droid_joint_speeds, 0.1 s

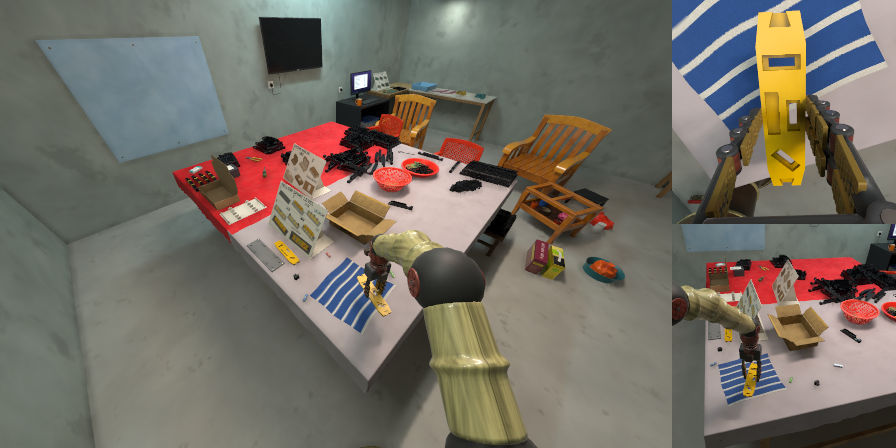R joints -34 36 23 75 0 46 157, 585 376 126, -1 -1 -100, 84 -54 -1, 49. Torso joints 225. Base. Camera 50 235 974, 64 39 -66, 52 -85 0

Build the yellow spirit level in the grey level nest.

[0.00, -0.01, 0.00, 0.01, 0.00, 0.00, -0.01, 0.70, 0.000, 0.044, 0.188, 0.13]
